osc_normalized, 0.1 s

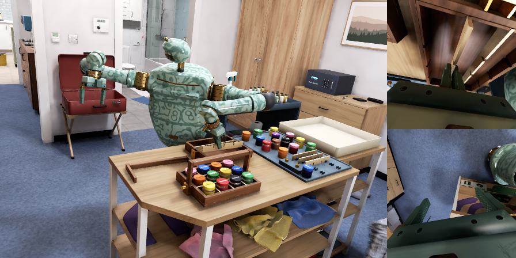R 471 -331 184, 20 1 -98, -93 31 -19, 110. L 390 321 61, -32 26 -91, -63 -78 0, 4. Base. Camera 1683 563 617, -90 -26 -35, -31 94 10

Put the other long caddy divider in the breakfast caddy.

[0.000, 0.000, 0.000, 0.000, 0.000, 0.000, -1.00, -0.001, -0.005, -0.008, 0.000, 0.000, 0.000, 0.99, 0.000, 0.000, 0.000]
